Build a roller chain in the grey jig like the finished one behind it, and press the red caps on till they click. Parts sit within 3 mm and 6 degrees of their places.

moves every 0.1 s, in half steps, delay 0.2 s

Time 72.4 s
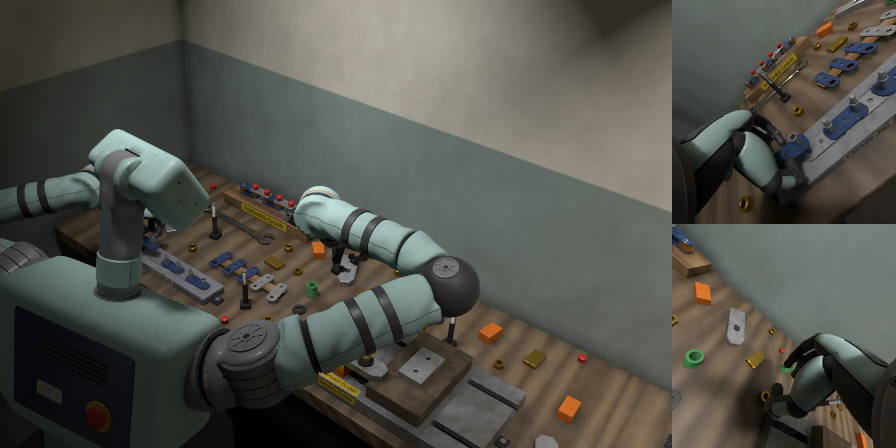C533 R515707525500600499574500568015t514520590i514560592m505536563e549660454 L404726567507600494439500421010t514477591i515445591m505463555e316697532

hold
hold
L500496496
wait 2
L498506496
L498514496
L499520498
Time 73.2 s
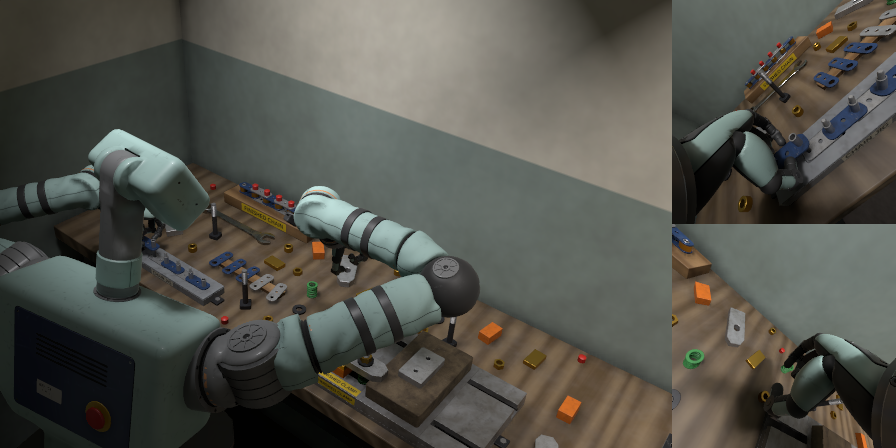C533 R515707525500600499574500568015t514520590i514560592m505536563e549660454 L404727566507600494439499421010t514477591i515445591m505463555e316697532

L501520497
L501516497
L499510498i500503499m500500499
L499504498t500499500i500501500
Lt500501500i500499500m500500501
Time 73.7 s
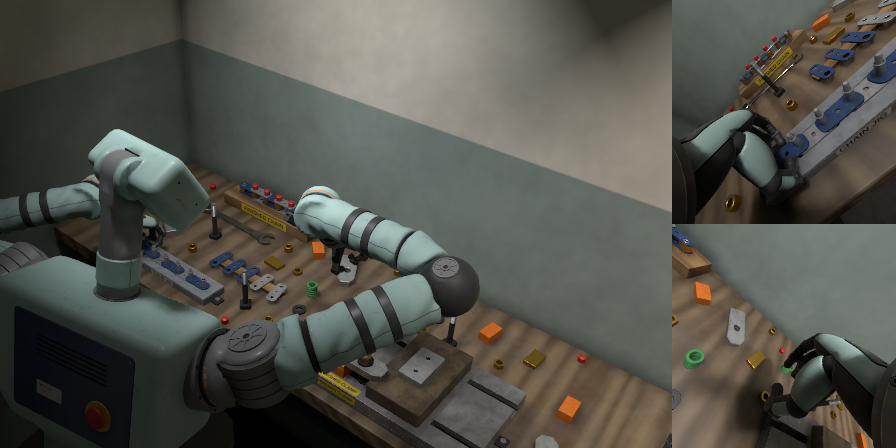C533 R515707525500600499574500568015t514520590i514560592m505536563e549660454 L404732566507600494439499421010t514477591i515445592m505463555e316701531

Lt500502500m500500501
Lt500503500i500497500
Li500496500m500500502
Li499497500m500500504
Lm500500505
Lm500500505
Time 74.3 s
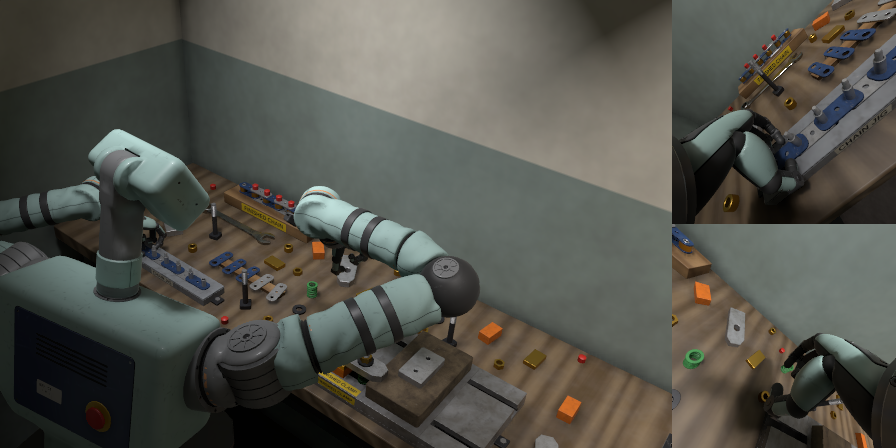C533 R515707525500600499574500568015t514520590i514560592m505536563e549660454 L404732566507600494439499421014t514480591i515443592m505463556e316701531

hold
hold
Rt500499501i500501501
Rt501495507i500507508m499501509
Rt500484513i501518513m499511528
Rt501475512i502524511m498537540
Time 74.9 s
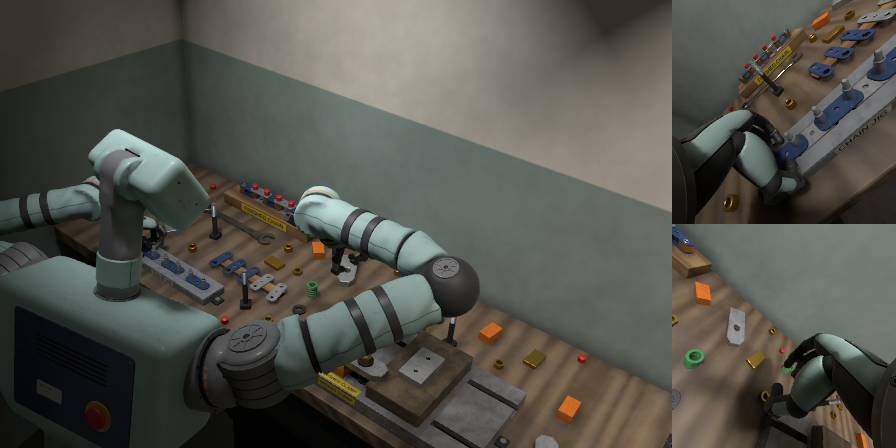C533 R515707525500600499574500568016t514519591i514560592m505536563e549660454 L404732566507600494439500421015t514480591i514441592m505463562e316701531

Rt501474506i504520505m499549533
Rt499483501i503510501m499538516
Ri502505499m500522502
Rt498497500m500511500
hold
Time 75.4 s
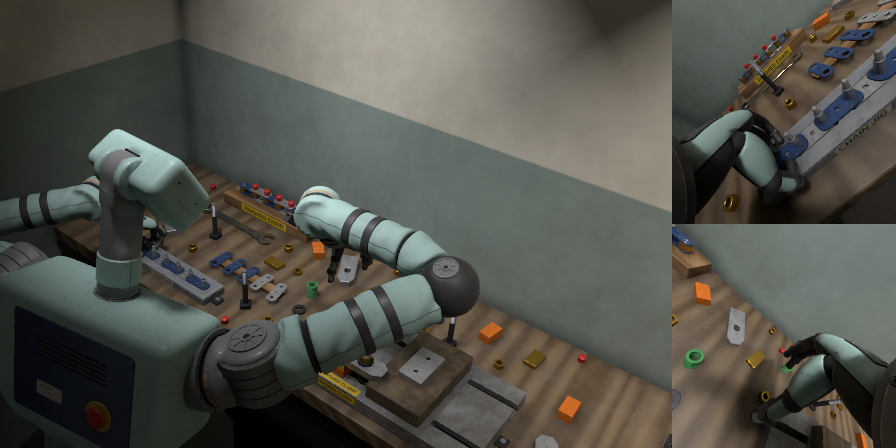C533 R515707525500600499574500568078t515492603i517587605m503579606e549660454 L404732566507600494439500421015t514480591i514441592m505463562e316701531

Rm500504500 Lm500500501
R510500493502502499500t500511501i501496500m500492500 L499480498
R526506486502508499500t500512501i501491500m500488500 L499452498e502474510
R541522479501516502500t500515501i500491500m500488500 L500422496503500503500e505448515
R550542475501524502500t500513500m500488500 L502400495506500508500e513420523
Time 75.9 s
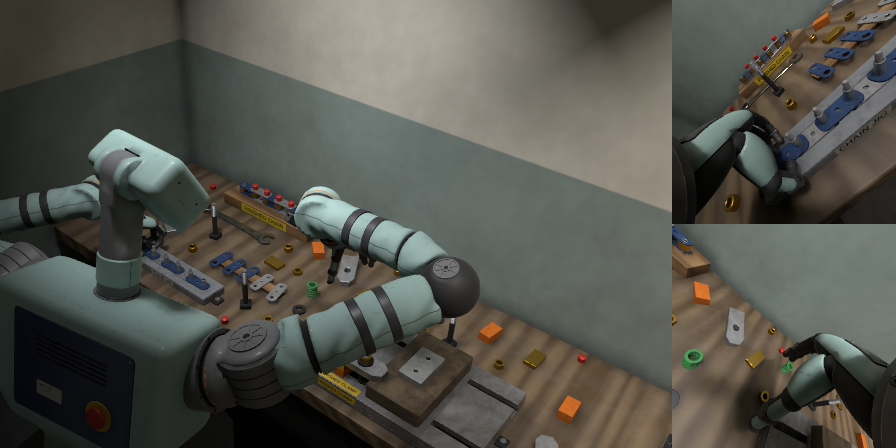C533 R517707524500600500575500567077t513494604i518583606m503585605e550660452 L404730566507600494439500421015t514480591i514441592m505463563e316698531

R545558478500526500500t500513500i500494499m500488500 L503420497508500512500
R525568488500524500500t500513500i500491499m500488500 L501468497506500508500
R509560496500518500500t500505500i500490500m500490500 L499500498
R499540498499510498500t500504500i500490500m500495500
R497520497t500503500i500495500m500496500
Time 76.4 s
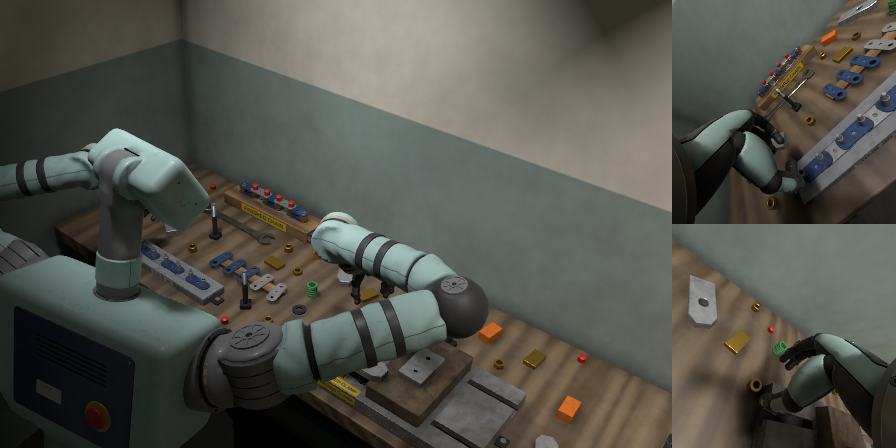C533 R527722520499600500587501549042t513513605i518569605m503567606e552666450 L405713566500600499439499421016t514480591i514441592m505463563e318685535

R498506496t500501500i500499500m500499500
Rt500505499i500497499m500497499
Rt499500500i500499500m500499500
Rt500504499i500496499m500498499
Rt500499500i500500501m500501500
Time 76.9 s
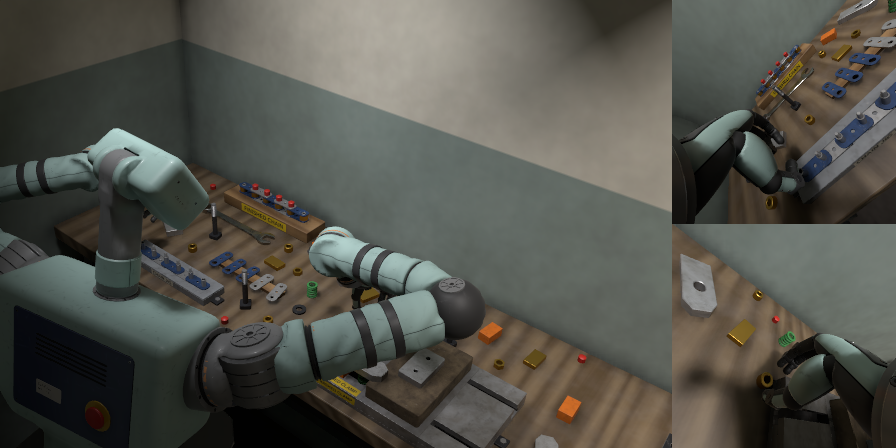C533 R527726520500600500588500547033t513516604i518563605m504562605e552668451 L405714566500600499439499421016t514480591i514441592m505463563e318685535

hold
R500496500i500501500 L497498499
hold
hold
hold
R502512499
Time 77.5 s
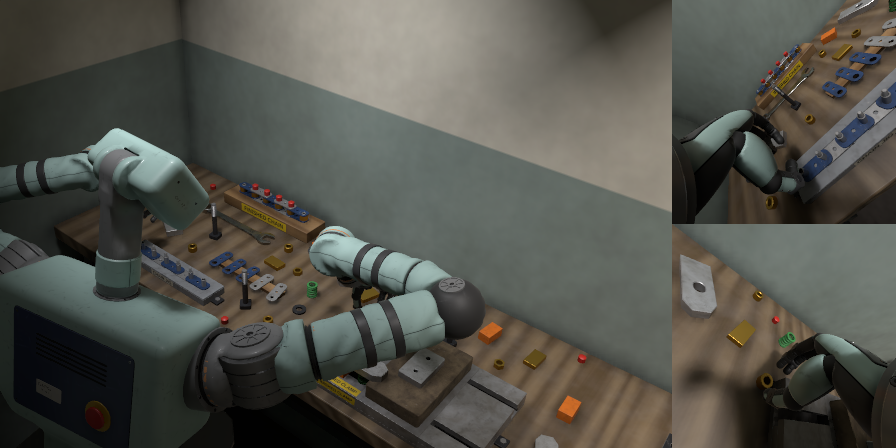C533 R527726520500600500588500547032t513517604i518561605m504562605e552668452 L404714566500600499439499421016t514480591i514441592m505463563e318685535

R503528501t500502500i500498500m500498500
R503530501t500503500i500499500m500499500
R500524500t500507499i500496499m500498499
R499512498t500500501i500501500m500501500
Rt500503500i500498500m500499500
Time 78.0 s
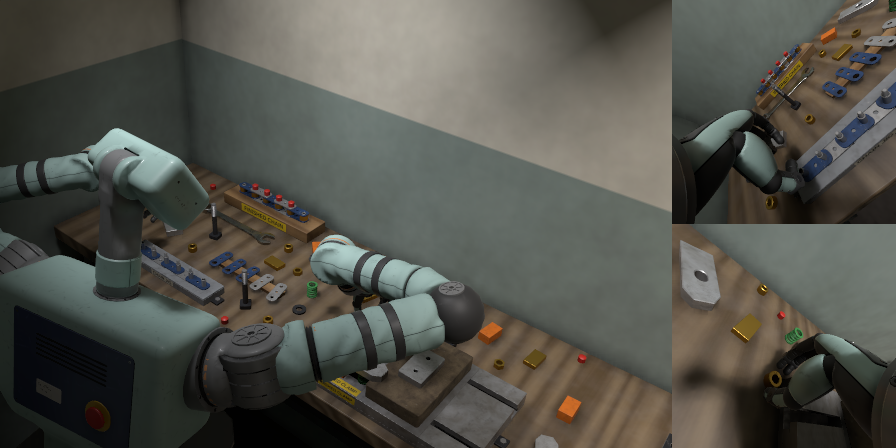C533 R527733521500600500588500547028t513520604i518560605m504560605e552671453 L404714566500600499439499421016t514480591i514441592m505463563e318685535

Rt500498501i500501501m500499501
Rt500502499i500499500m500499500
Rt500507499i500497500m500498500
Rt500505500i500496500m500496500
Rt500503500i500496500m500496500
Rt500502500i500496500m500496500
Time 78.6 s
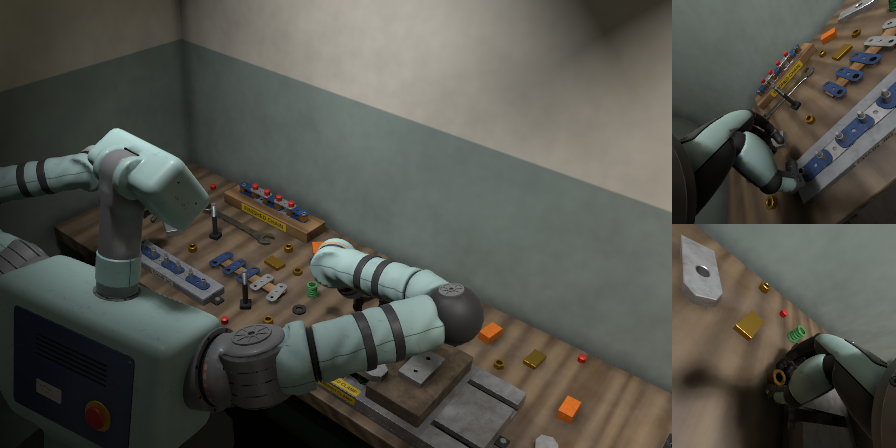C533 R527733521500600500588500547020t513525604i518557605m504558605e553672453 L404714566500600499439499421016t514480591i514441592m505463563e318685535

Rt500503500i500496500m500495500
Rt500498500i500501500
Ri500501500m500495500
Rm500495500
Rt500502500i500498500m500500499
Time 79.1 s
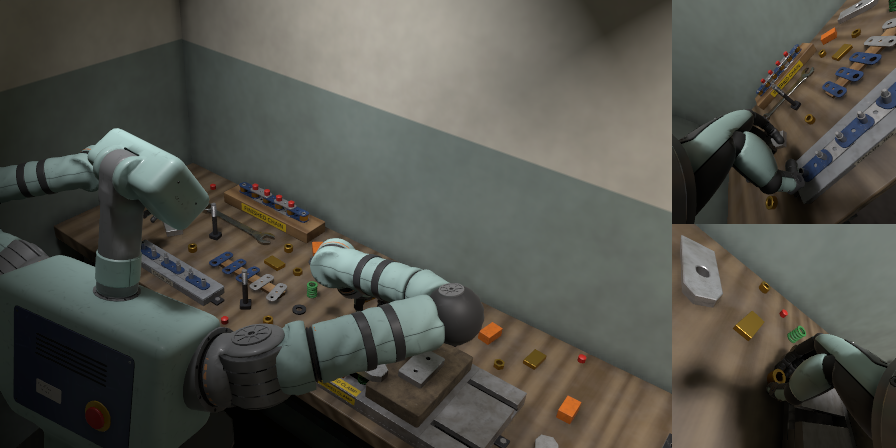C533 R527733521500600500588500547017t513524604i518556605m504552605e553672453 L404714566500600499439499421016t514480591i514441592m505463563e318685535

Rt500507499i500495499m500500499
Rt500506499i500496499
hold
Rt501505499i500496499m500498500
Rt501506499
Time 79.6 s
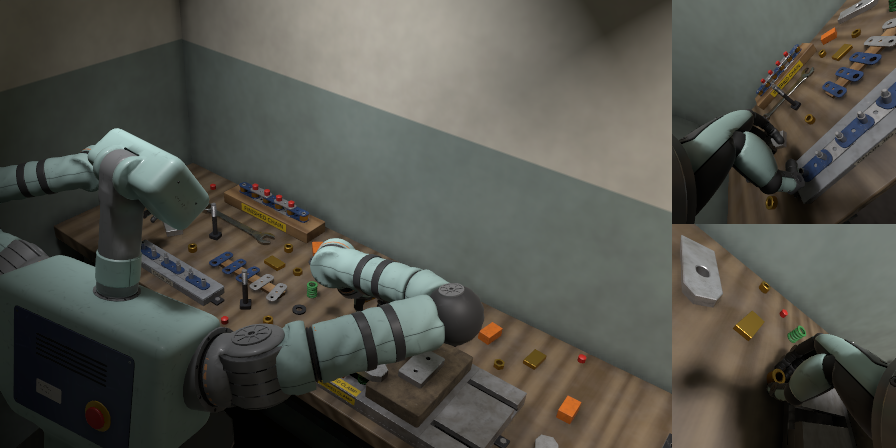C533 R527733521500600500588500547014t513526604i518554605m504551605e553672453 L404714566500600499439499421016t514480591i514441592m505463563e318685535

hold
Rt501507498i500494499m500497499
R499492498t501507498
R499470498500498500500t501508498
R499440498500496500500i499493498m500497499
R491408500498488501500
R477390502496482502500t501509498
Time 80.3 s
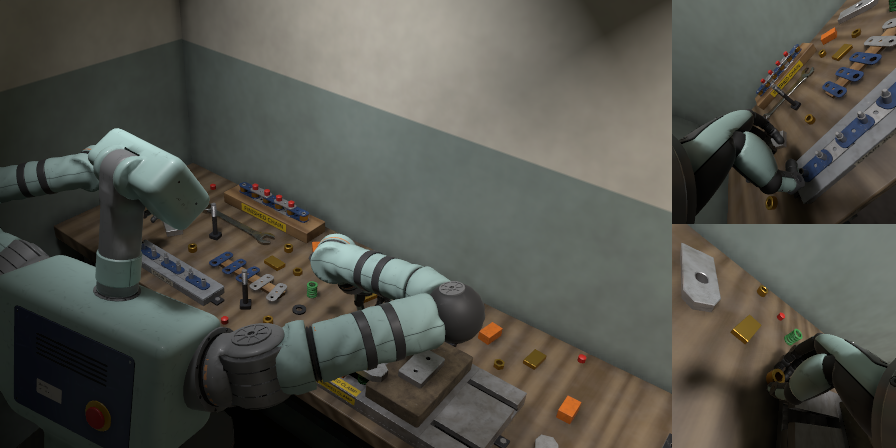C533 R527727521500600500588500548013t513526604i518554606m503550605e552668451 L404714566500600499439499421016t514480591i514441592m505463563e318685535

R447402509496476502500
R415428517496472500500t501511497i500492498
R393460520494468501500
R379486524495466502500
R375496524494464505500
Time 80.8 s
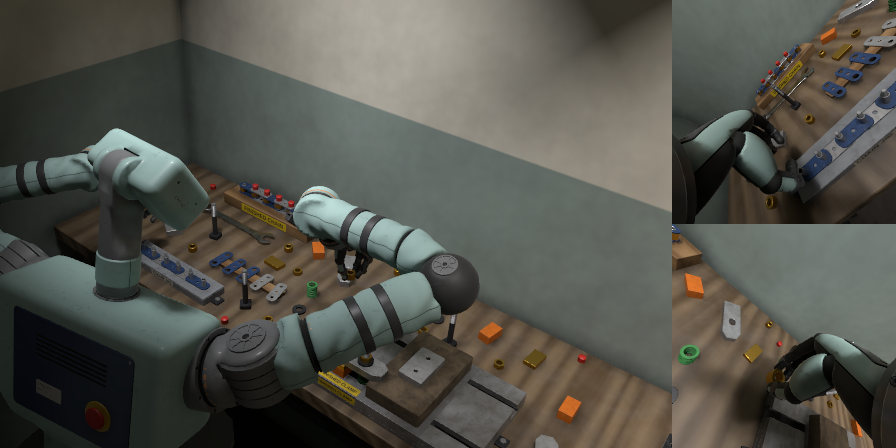C533 R509705524500600496573503568013t513526604i518553606m503550605e547657459 L404714566500600499439499421016t514480591i514441592m505463563e318685535

R374498522494464505500
R374498522494464505500
R374498522494464507500e434512583
R374498522496464506500e433522579
R375500524496466506500
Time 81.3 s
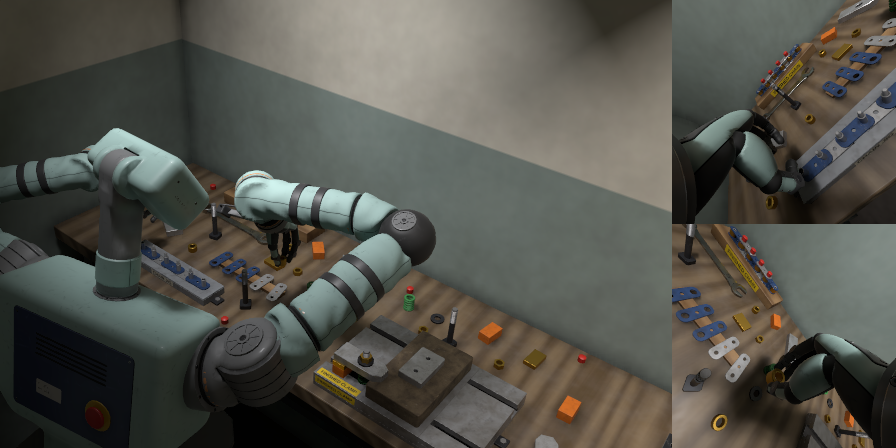C533 R474705532499599489546511588012t513526604i518553606m503550605e531655482 L404714566500600499439499421016t514480591i514441592m505463563e318685535

R377506523495468509500
R382518521497472508500
R414548515498478505500
R450576510498482505500e474582534
R477570504500488504500e494578520
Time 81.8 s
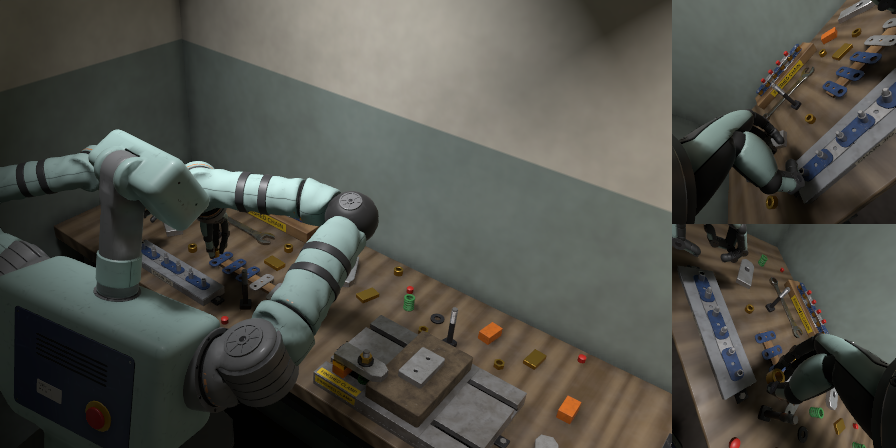C533 R443711538499599483519516597012t513526604i518553606m503550605e511662499 L404714566500600499439499421016t514480591i514441592m505463563e318685535

R496550500502496504500
R501526497
hold
hold
hold
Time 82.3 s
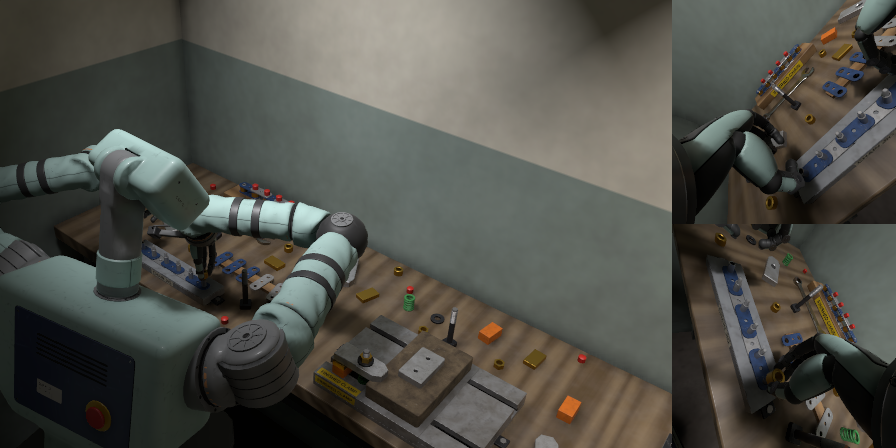C533 R440722539498599483513517598012t513526604i518553606m503550605e510673502 L404714566500600499439499421016t514480591i514441592m505463563e318685535

hold
hold
hold
R503498497
hold
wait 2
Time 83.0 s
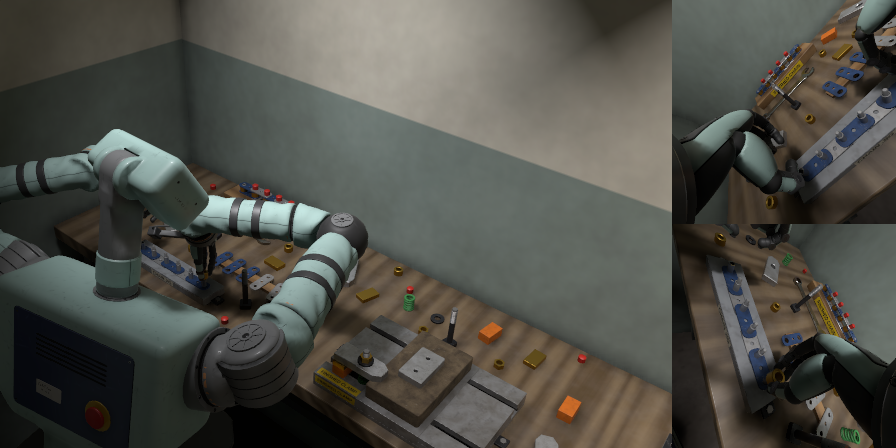C533 R440723539498599483513517598012t513526604i518553606m503550605e510673502 L404714566500600499439499421016t514480591i514441592m505463563e318685535

R502500499
R503502501
R502502499
R501500497
R500500496
hold
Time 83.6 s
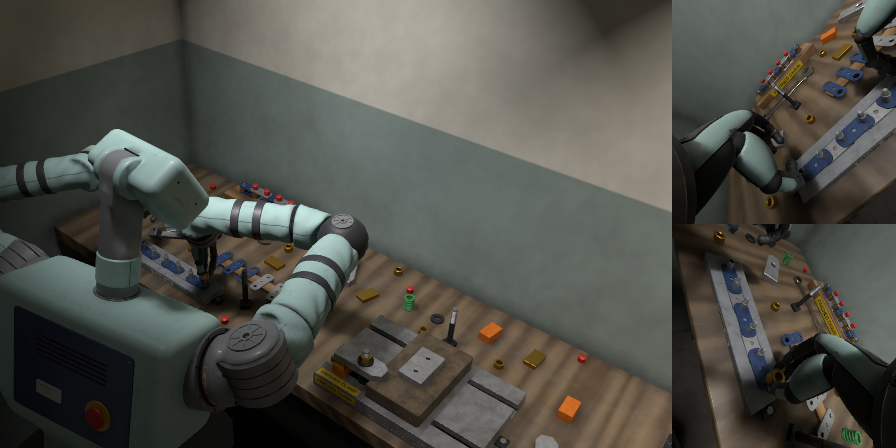C533 R440724539498599483513517598012t513526604i518553606m503550605e510674502 L404714566500600499439499421016t514480591i514441592m505463563e318685535

R499498494
Rt502511497i499492497m501498500
R500498496502500499500
R502498495504500500500
R503498497506500499500
